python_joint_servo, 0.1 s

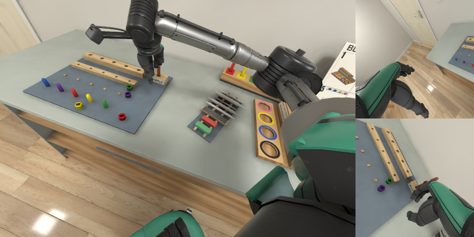R joints 93 51 -71 113 50 -102 72, 551 -212 922, -6 -13 -99, 93 -37 0, 31, tips 15 24 124, 24 70 126, 6 70 126, -10 41 66, -22 39 59. L joints 147 48 -77 80 83 -116 44, 485 287 1290, 0 0 -100, -95 -30 0, 96, tips 15 12 123, 21 -106 124, 4 -106 125, -13 -107 122, -28 -104 102. Torso joints 167. Base. Head -32 39. Camera 168 -46 1203, 50 -42 -76, -52 -84 12
right.servo_j([1.620, 0.882, -1.246, 1.975, 0.867, -1.783, 1.249])
right.gripper.move(0.031)
right.move_thumb(0.015, 0.024, 0.124)
right.move_index(0.024, 0.070, 0.126)
right.move_middle(0.006, 0.070, 0.126)
right.move_ring(-0.010, 0.041, 0.066)
right.move_little(-0.022, 0.039, 0.059)
left.servo_j([2.573, 0.830, -1.343, 1.401, 1.449, -2.018, 0.771])
left.gripper.move(0.096)
left.move_thumb(0.015, 0.012, 0.123)
left.move_index(0.021, -0.106, 0.124)
left.move_middle(0.004, -0.106, 0.125)
left.move_ring(-0.013, -0.107, 0.122)
left.move_little(-0.028, -0.104, 0.102)
torso.move(0.167)
base.move(0.000, 0.000, 0.000)
head.move(-0.566, 0.683)

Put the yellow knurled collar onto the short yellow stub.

right.servo_j([1.630, 0.736, -1.288, 1.894, 0.835, -1.760, 1.257])
right.move_index(0.024, 0.069, 0.125)
right.move_middle(0.005, 0.069, 0.125)
right.move_little(-0.021, 0.039, 0.059)
left.servo_j([2.575, 0.829, -1.343, 1.399, 1.450, -2.019, 0.770])
head.move(-0.566, 0.681)
